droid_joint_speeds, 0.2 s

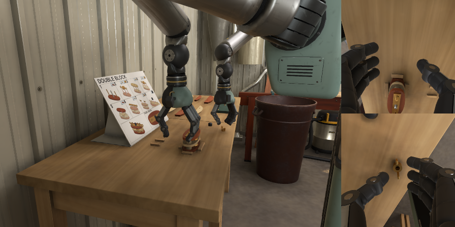R joints 106 48 -127 132 -66 -6 -55, 369 -236 49, -3 -2 -100, -72 -69 4, 28, tips 0 -24 145, 23 22 147, 0 22 147, -23 22 146. L joints 114 48 -118 139 -71 4 11, 353 209 121, -3 -1 -100, 97 23 -3, 59, tips 0 39 145, 23 -38 146, 0 -38 146, -23 -37 146. Torso joints 766. Base. Camera -8 820 361, 52 -82 -24, -85 -53 0

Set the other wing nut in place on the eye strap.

[-0.18, -0.04, -0.05, -0.10, 0.10, -0.16, -0.07, 0.77, 0.000, 0.000, 0.000, 0.000, 0.000, 0.000, 0.000, 0.000, 0.000, 0.000, 0.000, 0.000, 0.00, 0.00, 0.00, 0.00, 0.00, 0.00, 0.00, 0.53, 0.000, 0.000, 0.000, 0.000, 0.000, 0.000, 0.000, 0.000, 0.000, 0.000, 0.000, 0.000, 0.000, 0.000, 0.000, 0.00]
